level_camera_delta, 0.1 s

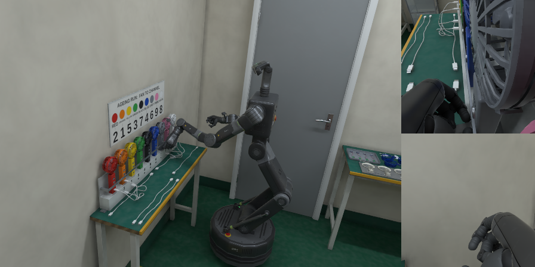R 117 862 2300, -74 67 -9, -41 -34 85, 12, tips 17 28 106, 18 66 108, 6 43 74, -10 40 66, -21 39 59. L -210 927 1932, -53 84 14, 12 -9 99, 1, tips 16 -35 106, 18 -57 109, 7 -45 62, -11 -43 56, -22 -42 50. Base. Camera 1023, 3 38 92, 100 -7 0

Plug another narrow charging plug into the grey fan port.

R499500500500500500501t500500500i500500500m500500500r500500500l500500500 L499501500500504500499t502494497i501506497m500500500r500500500l500500500 B500500500
